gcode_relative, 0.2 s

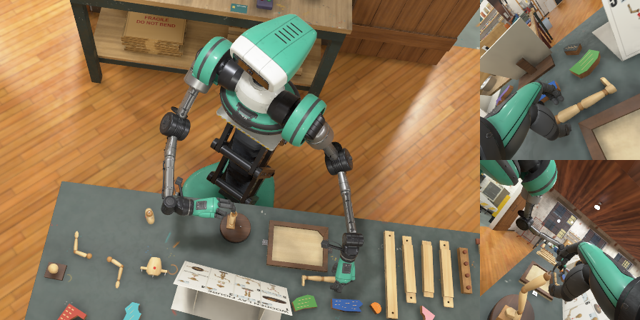R 384 140 1092, -40 57 -71, -41 58 70, 50, tips 15 14 124, 24 79 126, 6 79 125, -10 40 66, -21 39 59. L 294 629 917, 2 -4 -100, -84 -54 1, 50, tips 15 -15 124, 24 -79 125, 7 -80 125, -10 -40 66, -21 -39 59. Base. Camera 1018 418 2926, -41 -17 -90, -57 81 11

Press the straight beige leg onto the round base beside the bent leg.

T1 G91 G1 X0.0 Y0.0 Z0.0 A0.0 B0.0 C0.0 S50.4
T2 G91 G1 X0.3 Y-1.3 Z-12.9 A0.0 B0.0 C0.0 S49.7
